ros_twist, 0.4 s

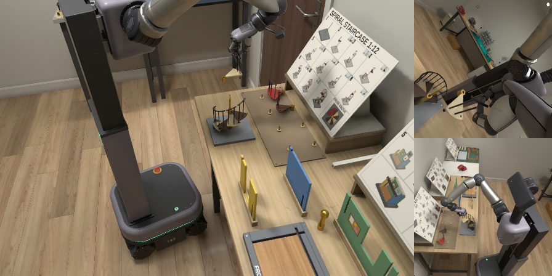R 344 -257 277, -16 17 -97, -97 15 19, 0, tips 15 31 90, 17 42 92, 6 38 53, -9 36 47. Base. Camera -174 -1185 856, 29 69 -67, 90 -43 -5

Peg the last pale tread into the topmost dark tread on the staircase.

twist: {linear: {x: 0.001, y: -0.113, z: -0.013}, angular: {x: -0.01, y: 0.01, z: -0.83}}
gripper: {position: 0.000}
thumb: {thumb_x: 0.000, thumb_y: 0.000, thumb_z: 0.000}
index: {index_x: 0.000, index_y: 0.000, index_z: 0.000}
middle: {middle_x: 0.000, middle_y: 0.000, middle_z: 0.000}
ring: {ring_x: 0.000, ring_y: 0.000, ring_z: 0.000}
cmd_vel: {linear: {x: 0.000, y: 0.000}, angular: {z: 0.000}}
